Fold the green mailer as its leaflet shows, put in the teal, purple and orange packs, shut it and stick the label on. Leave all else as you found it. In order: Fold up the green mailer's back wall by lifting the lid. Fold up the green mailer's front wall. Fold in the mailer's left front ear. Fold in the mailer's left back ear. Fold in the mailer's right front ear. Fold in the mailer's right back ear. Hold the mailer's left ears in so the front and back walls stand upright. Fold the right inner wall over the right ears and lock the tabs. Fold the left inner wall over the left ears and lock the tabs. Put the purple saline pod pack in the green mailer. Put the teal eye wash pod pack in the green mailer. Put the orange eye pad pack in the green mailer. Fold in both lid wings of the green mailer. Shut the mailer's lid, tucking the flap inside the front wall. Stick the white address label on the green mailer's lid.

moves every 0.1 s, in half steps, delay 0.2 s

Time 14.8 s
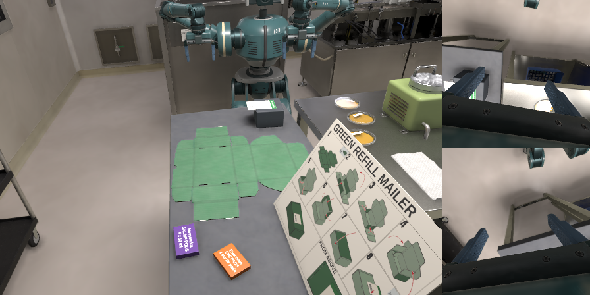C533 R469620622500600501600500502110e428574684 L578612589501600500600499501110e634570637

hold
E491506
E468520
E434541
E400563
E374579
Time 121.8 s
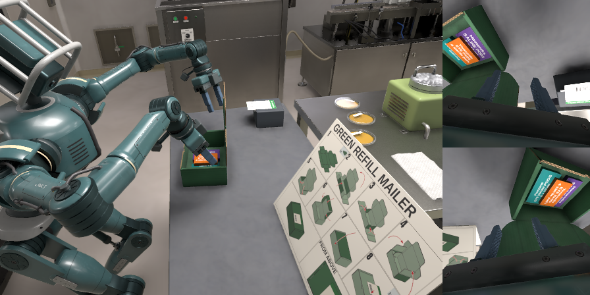C533 R486632437541585533445493583056e433597353 L490631514528593477557504582056e415599568

R547496536 L534500453
R523500538500498498500 L524500465
hold
hold
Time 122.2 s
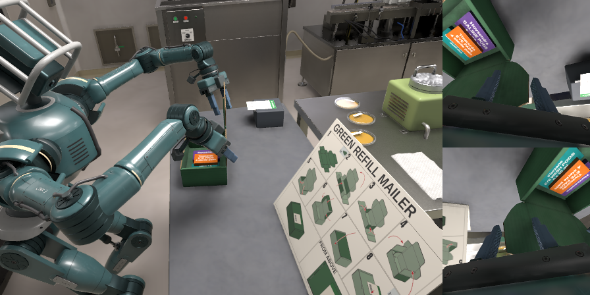C533 R499631438543580542434496575056e433600352 L496630506529592474561503579056e420599564

R500500500 L500500500
R500502500500502500489 L500502500500500500490
R500504500500506500500 L500500500500496500500
R496504499500514500480 L500498500500492500486
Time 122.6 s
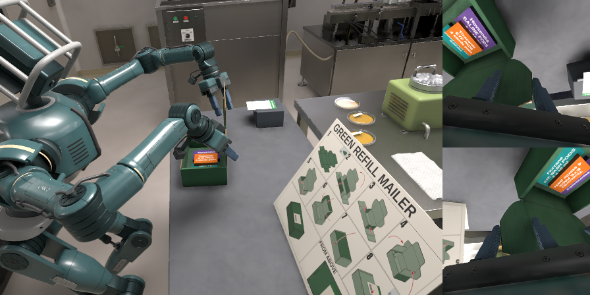C533 R499631439543580542434496575056e434600353 L496630506529592474561503579055e421598562

R487502498500522498500 L492498501500482498500
R479502498500528498490 L480500502500472498490
R475502498498532498490 L474500501502468498500
R474500501498534498490 L475500496502468498491
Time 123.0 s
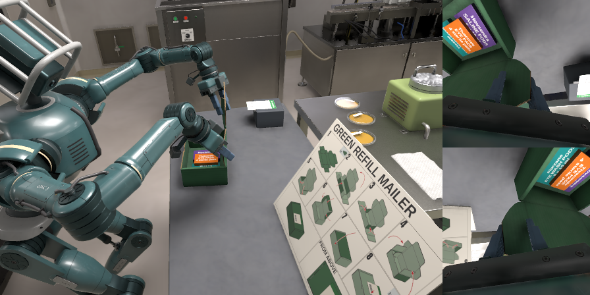C533 R497631438549579536443497582034e434599353 L495630506532592477553503585034e421598563

R475500507499534496500 L474500491502466498500e489480504
R477500510499534496490 L475500488502466498490
R478500514500534498490 L479500484500468498500
R482500515498534498493 L481500485500466498495
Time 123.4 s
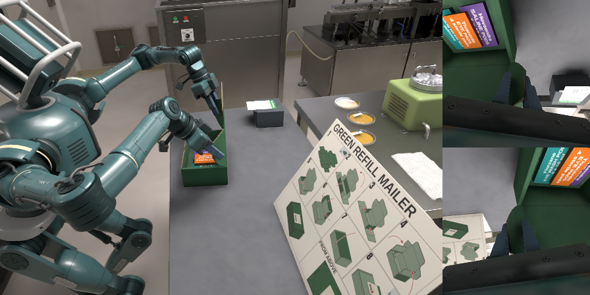C533 R491631440559578521468499595015e435594357 L489630504540591488528500596015e418594565

R485500519500534498500 L484500479502466498500
R487500521499534496495 L488500478502466498494
R490502522499532494500 L489502475501468496495
R493506516500530490500 L491506485500470490500
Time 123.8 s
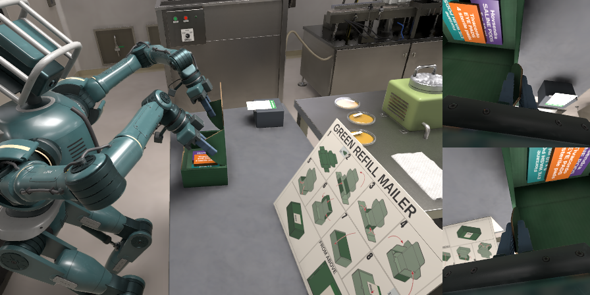C533 R488631444563577506491499600003e439590367 L486630499543590498505500600005e420592561

R487510508500518478500 L488510490500482480500
R482514503500506467500 L483514495501494469500
R480518502501500463500 L479518498499500462500e477508529
R482522501501500461500e506502513 L480522500499500460500
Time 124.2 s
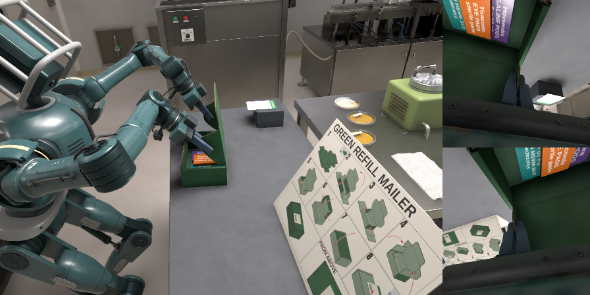C533 R485633446575566496505499600003e441589373 L483632497556582505491500600003e419591561

R484522501499500462500 L482524499499500462500
R484522501500498465500 L484524499500502465500
R488520500499496470500e509504527 L486522499501504469500
R489518498497496474500e503488530 L488520500501506473519
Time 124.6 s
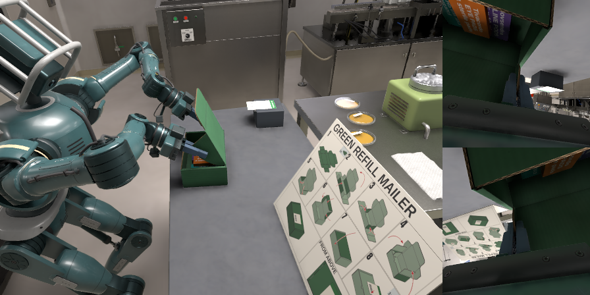C533 R482637446591541497505497600003e443591377 L480636497578562505491502600003e416594566

R493516495492490479500e499488518 L491518504504512477500
R495514495489484484500e498496500 L493514505509514482500
R495510497492488491500e499498496 L497506505508510490500
R498506498
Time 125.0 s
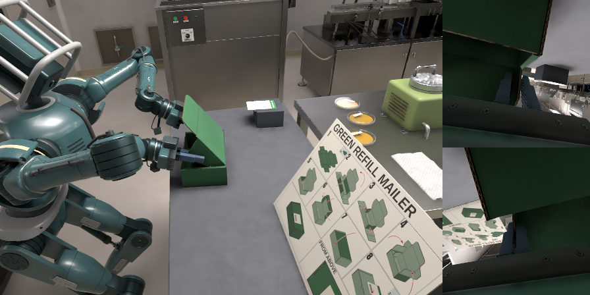C533 R480639446597525501499499600003e443589381 L478639498588548502498500600022e415598568

R498504500498500502500
hold
L496498499
L469494498498494511500
L440488497496490523500
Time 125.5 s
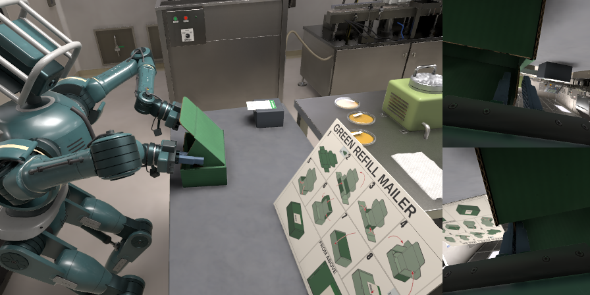C533 R480640445597522504495502600003e443589380 L478639498589546501501497600022e414600570

L424486498496492531500e489464494
L423486504498496535500
L448474536499504539500
L477458565499514539503
